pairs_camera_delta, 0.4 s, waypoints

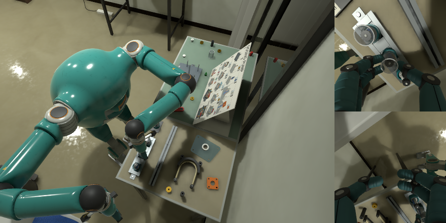R -208 363 771, 1 51 86, -67 -64 38, 24, tips 0 -21 130, 12 20 131, -12 20 131. L -120 186 936, -1 52 86, 49 75 -45, 23, tips 0 20 145, 12 -20 146, -12 -19 146. Base. Camera 965, 0 -51 -86

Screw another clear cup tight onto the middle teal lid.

R: position x=+0 y=+0 z=+0 rotation rx=+0.1 ry=-0.1 rz=-0.1 grip=-1 thumb thumb_x=+0 thumb_y=+1 thumb_z=+0 index index_x=+0 index_y=-1 index_z=+0 middle middle_x=+0 middle_y=+0 middle_z=+0 | L: position x=+0 y=-1 z=+2 rotation rx=+0.0 ry=+26.9 rz=+44.9 grip=-15 thumb thumb_x=+0 thumb_y=-15 thumb_z=-5 index index_x=+0 index_y=+13 index_z=-5 middle middle_x=+0 middle_y=+11 middle_z=-4 | base forward=+0 left=+0 turn_left=+0.0
